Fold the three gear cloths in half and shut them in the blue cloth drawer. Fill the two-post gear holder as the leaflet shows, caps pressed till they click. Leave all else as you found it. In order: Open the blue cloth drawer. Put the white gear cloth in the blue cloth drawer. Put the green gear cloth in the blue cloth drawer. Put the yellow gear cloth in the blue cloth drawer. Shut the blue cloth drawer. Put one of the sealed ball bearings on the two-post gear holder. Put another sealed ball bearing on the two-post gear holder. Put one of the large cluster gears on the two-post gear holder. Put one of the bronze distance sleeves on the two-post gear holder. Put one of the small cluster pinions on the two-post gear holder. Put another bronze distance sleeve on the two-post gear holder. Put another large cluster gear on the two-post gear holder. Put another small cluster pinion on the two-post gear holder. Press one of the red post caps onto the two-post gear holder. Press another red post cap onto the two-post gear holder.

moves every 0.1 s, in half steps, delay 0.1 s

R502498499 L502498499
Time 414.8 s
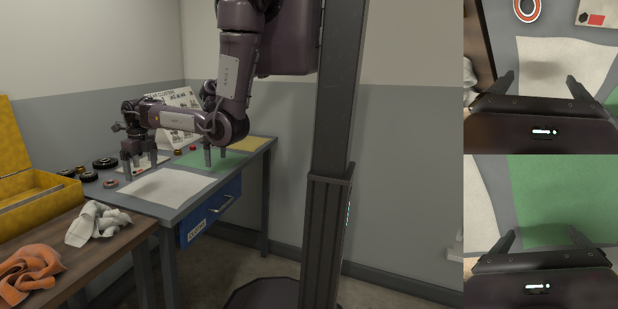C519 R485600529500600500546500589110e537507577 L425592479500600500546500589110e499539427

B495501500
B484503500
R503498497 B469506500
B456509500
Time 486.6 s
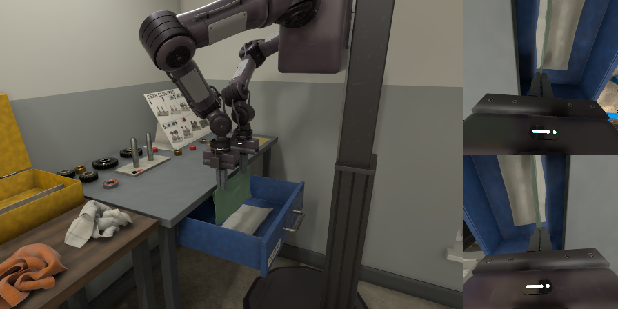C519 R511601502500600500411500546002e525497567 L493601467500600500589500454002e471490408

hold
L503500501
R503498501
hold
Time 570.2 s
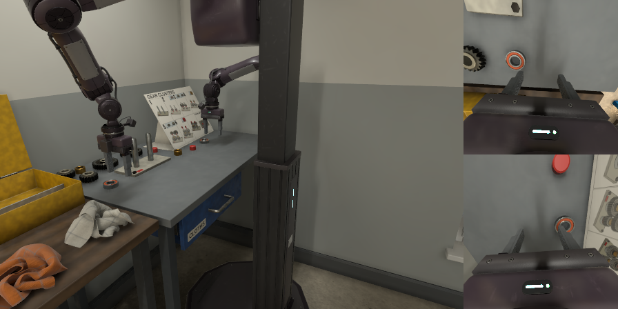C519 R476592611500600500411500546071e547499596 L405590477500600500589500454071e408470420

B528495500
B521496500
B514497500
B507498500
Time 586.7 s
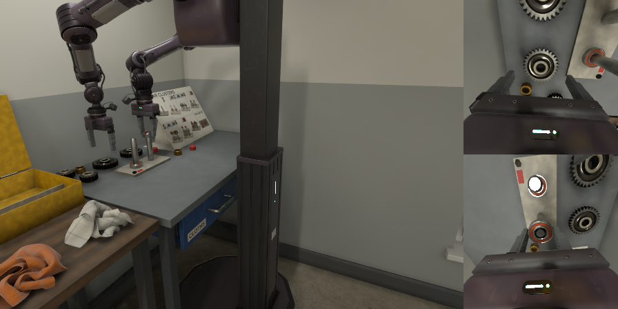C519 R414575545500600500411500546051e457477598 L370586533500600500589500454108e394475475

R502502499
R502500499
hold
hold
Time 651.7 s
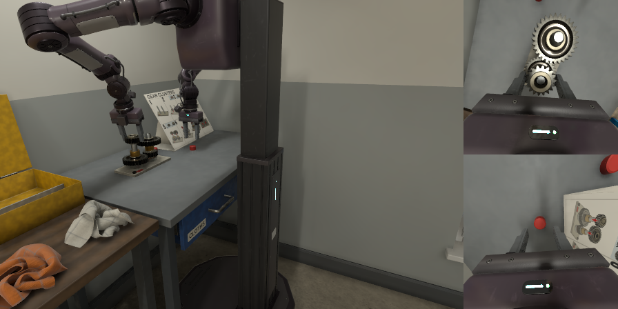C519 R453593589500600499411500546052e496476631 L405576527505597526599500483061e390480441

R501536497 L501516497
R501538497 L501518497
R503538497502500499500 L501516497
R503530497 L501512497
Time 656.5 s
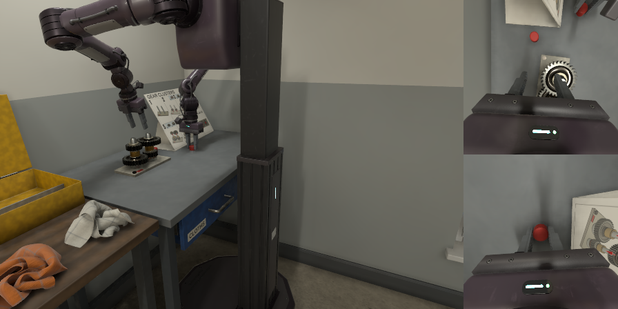C519 R453605588501600500411501546030e492484628 L403570555512596526590500457056e387479464

L511532561
L513536560
L514540557503500501500e526518569
L514538557503500501497
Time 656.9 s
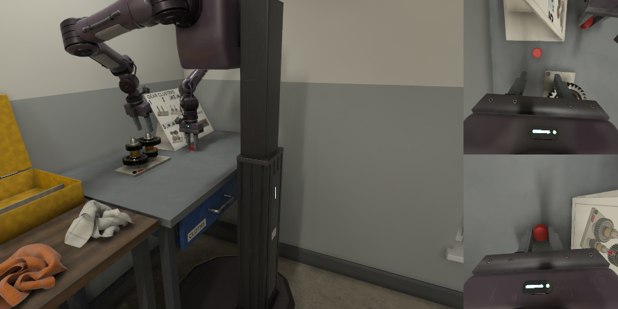C519 R453605588501600500411501546030e492484628 L405577569513596526589500454056e392483480

L511532550
L509526540
L506520528
L505512515
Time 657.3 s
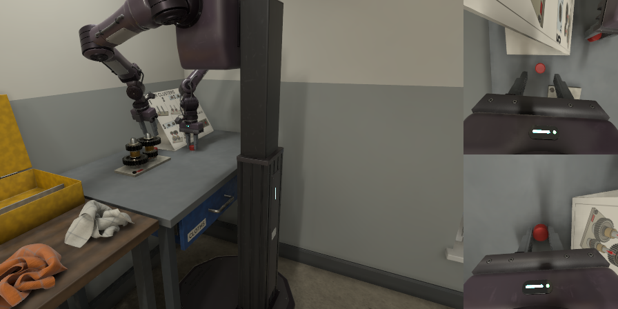C519 R454605588500600500411501546030e492484628 L408584580513596526589500454053e398487492

L502504506
L502500499
hold
hold
hold
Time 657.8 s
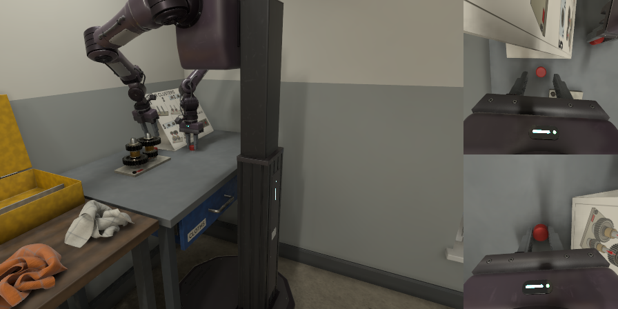C519 R454605588501600500411501546030e492484628 L408586582513596526589501454053e400488495

hold
L501510497
L501522497
L504530498
L503536501
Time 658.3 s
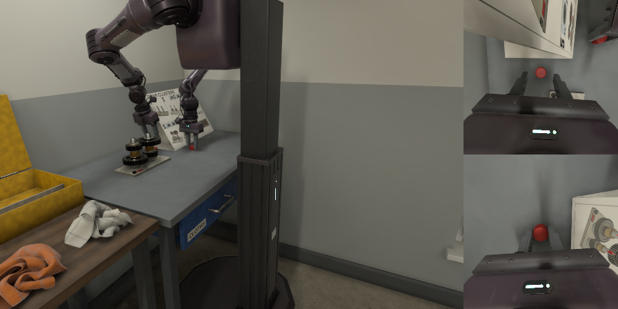C519 R454605588501600500411501546030e492484628 L408589582513596526589500454053e401489496

L502538499
L504538498500502500500
L502538499
L504538498
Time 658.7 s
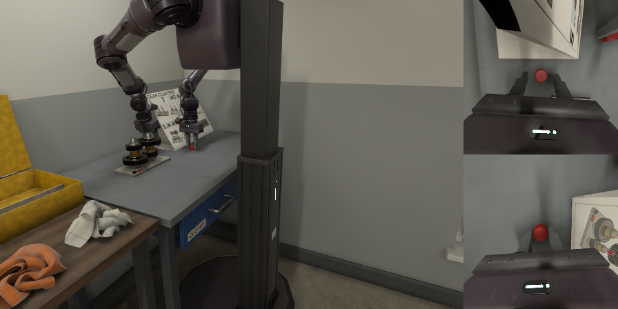C519 R454605589501600500411501546030e492484628 L409598582513596526589500454053e405494499

L504530498
L503520497
L501510497
hold
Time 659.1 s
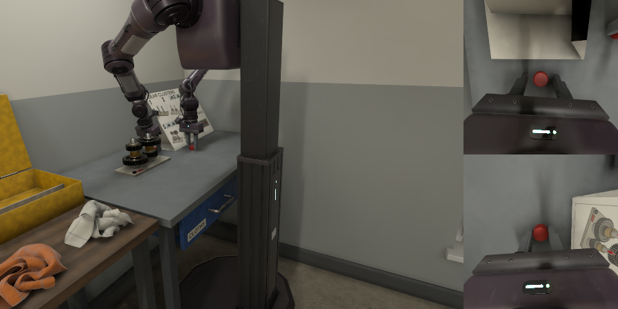C519 R454605589501600500411500546030e492484628 L409604582513596526589500454053e409497501

hold
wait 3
L500496496
hold
hold
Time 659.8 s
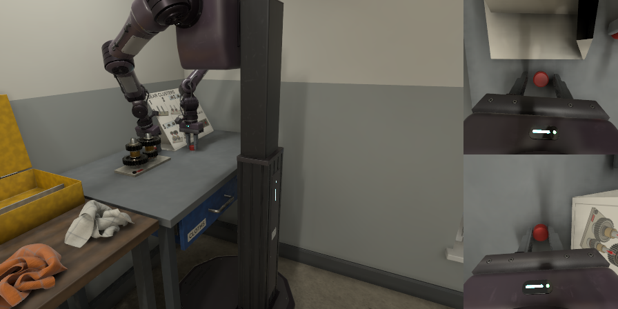C519 R454605589501600500411501546030e492484628 L409604582513596526589500454053e410498501

hold
L503498497500500500460
L503498497500500500460
L501498497500500500460
hold
L501498497500500500460
L503498497500500500470
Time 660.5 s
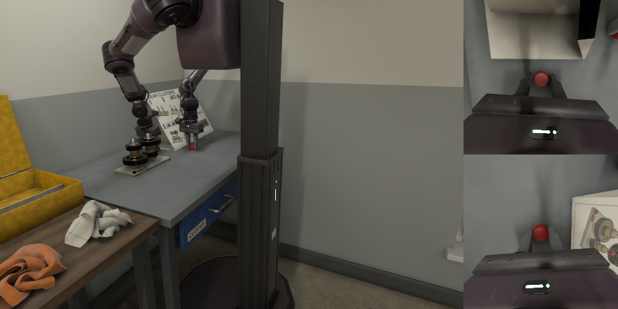C519 R454605589501600500411501546030e492484628 L409604582513596526589500454030e410498501

hold
L500498496
hold
hold
hold
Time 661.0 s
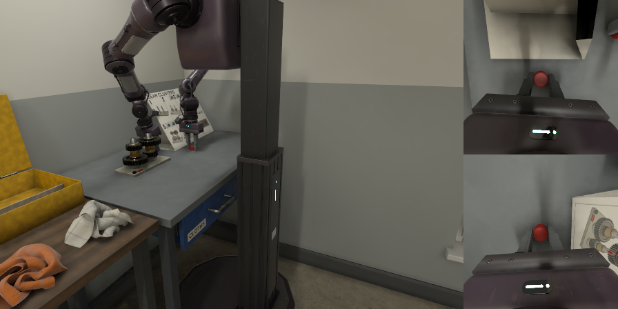C519 R454605589501600500411501546030e492484628 L409604582513596526589500454030e410498501

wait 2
L500486496
L499470494
L499454492
L498444490
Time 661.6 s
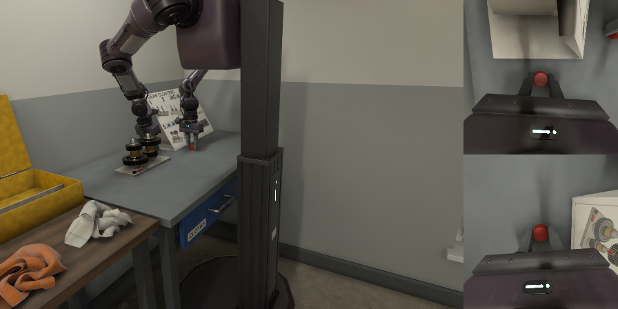C519 R454605589501600500411501546030e492484628 L409601582513596526589500454030e407496500

L497434488e467464479
L497430484e467460473
L498428475e466462467
L497430468e468466462
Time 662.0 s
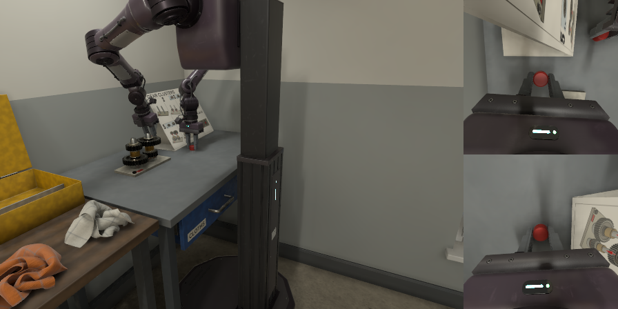C519 R454605589501600500411501546030e492484628 L408588580513596526589500454030e400489494

L496432465e471466463
L495436463
L496446456
L497458447
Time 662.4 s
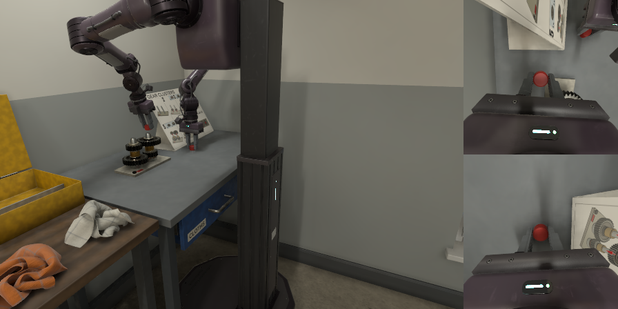C519 R454605589501600500411501546030e492484628 L407573573513596526589500454030e393481485

L496476436
L497490427
L497498423
L497500423
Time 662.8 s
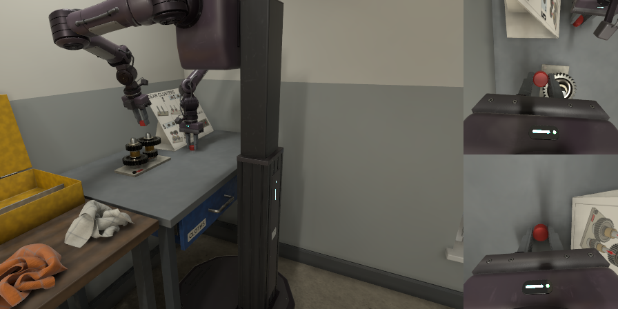C519 R454605589501600500411501546030e492484628 L406567560513596526589500454030e388478471

L497502423e495492433
L497502423e498488429
L496498425502500499500e502490429
L498500425
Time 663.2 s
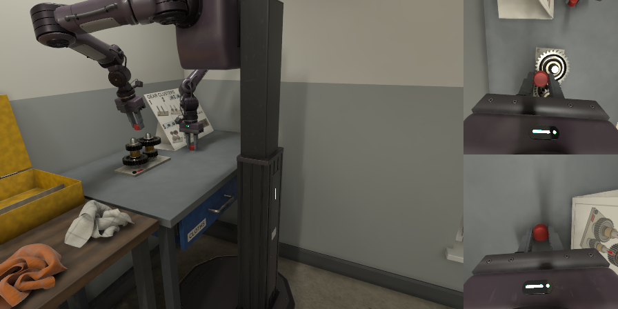C519 R454605589501600500411501546030e492484628 L405567543513596526589500454030e387477455

L500504435
L502506449
L504508463
L505508476
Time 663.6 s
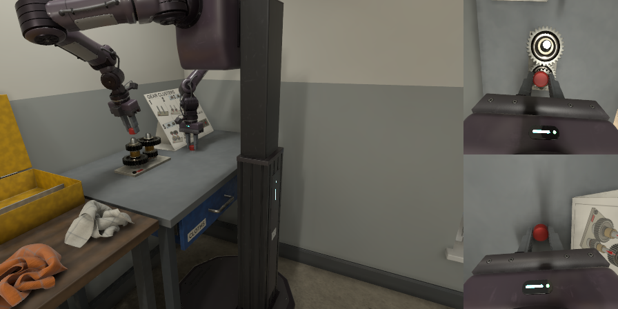C519 R453605588501600500411500546030e492484628 L404568529513595527589500454030e389476441

L503506488
hold
hold
hold
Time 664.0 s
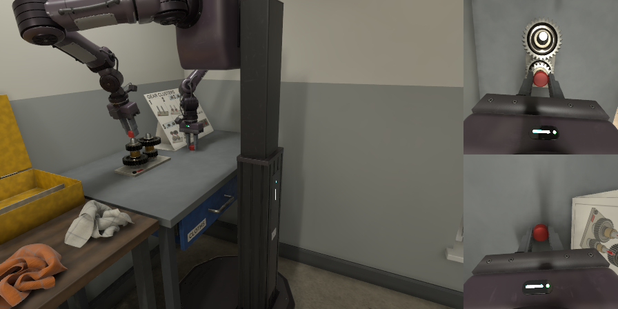C519 R453605588501600500411501546030e492484628 L405569526514595526589500454030e390476438

hold
hold
L503500501
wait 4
L500500500
L500502500
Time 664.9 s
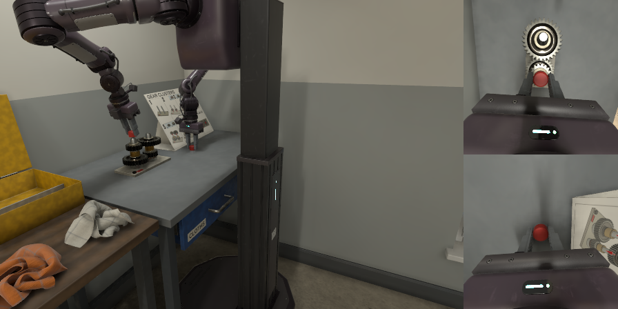C519 R453605588501600500411501546030e492484628 L405569526514595526589500454030e390477438

L502504499498498501500
L501506497
L501508497
L502508499
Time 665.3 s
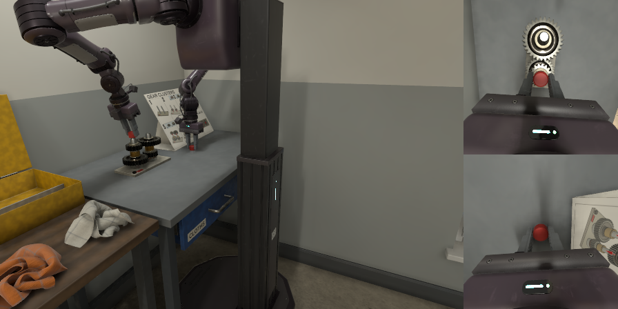C519 R453605588501600500411501546030e492484628 L405570526513596526589500455030e389477439

L502506499
L502506499
L502508499
L501508497
